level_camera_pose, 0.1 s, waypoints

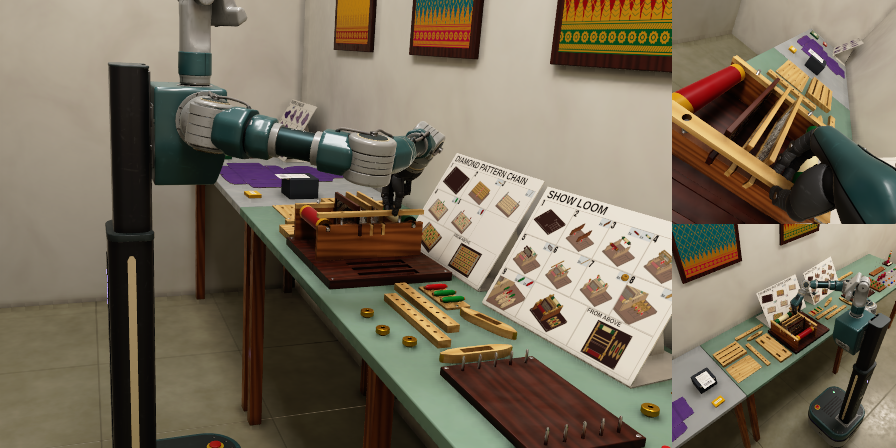R 165 400 1735, -4 100 -1, -37 -1 93, 11, tips 15 32 124, 23 59 125, 6 58 125, -11 43 56, -22 42 51. Base. Camera 1348, 1 25 97, 100 -5 0
R541600684496600499463499593011t500500500i500500500m500500500r500500500l500500500 B500500500

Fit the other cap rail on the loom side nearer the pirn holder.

R541603684496600500464499593000t500515495i499493498m499492496l501500500
